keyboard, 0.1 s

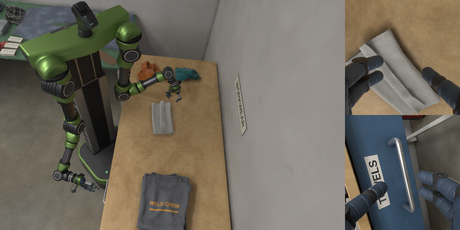R -339 1697 549, 81 53 -25, -51 85 15, 40, tips 0 -29 145, 12 28 146, -12 28 146. L 158 1490 1177, 0 100 0, 81 0 -59, 50, tips 0 34 145, 12 -33 146, -12 -33 147. Base. Camera 2432, 8 82 57, 99 -10 0

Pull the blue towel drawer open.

R> d2 f1 w4 x1 L> d1 f2 w3
